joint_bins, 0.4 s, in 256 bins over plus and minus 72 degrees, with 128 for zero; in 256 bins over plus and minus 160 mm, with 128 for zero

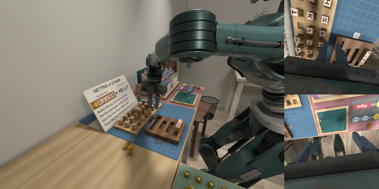R joints 95 39 -77 126 103 -101 88, 331 -118 232, 0 0 -100, 0 -100 0, 110. L joints 98 38 -113 102 -88 71 -33, 454 164 74, 0 0 -100, -100 10 0, 23. Torso joints 380. Base. Camera 281 717 387, 35 -84 -40, -92 -38 -1

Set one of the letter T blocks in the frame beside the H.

128 128 128 128 128 128 128 255 121 104 134 89 136 132 113 60 128 128 128 128
